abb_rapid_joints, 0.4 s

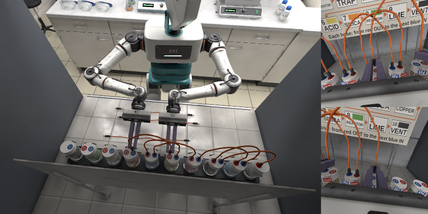R joints 76 43 -80 112 3 -73 82, 670 -191 203, 98 -8 -18, -8 -100 1, 11. L joints 87 13 -93 92 6 -74 90, 685 -23 200, 98 -9 -18, -9 -100 -2, 11. Torso joints 362. Base. Camera 930 -70 907, -55 0 -83, -1 100 1
T_ROB_R: MoveAbsJ [76.0,43.2,-79.9,111.7,3.0,-72.9,81.7], vmax, fine, tool0;
T_ROB_R: g_MoveTo 11.3;
T_ROB_L: MoveAbsJ [86.5,12.6,-92.7,91.6,6.4,-73.7,89.6], vmax, fine, tool0;
T_ROB_L: g_MoveTo 11.4;
Set_torso [361.8];
Set_base [0.0,0.0,0.0];

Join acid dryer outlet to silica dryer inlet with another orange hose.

T_ROB_R: MoveAbsJ [75.2,42.7,-79.9,110.4,1.5,-72.1,82.7], vmax, fine, tool0;
T_ROB_R: g_MoveTo 0.3;
T_ROB_L: MoveAbsJ [85.9,12.2,-92.8,90.2,5.3,-72.9,90.4], vmax, fine, tool0;
T_ROB_L: g_MoveTo 0.3;
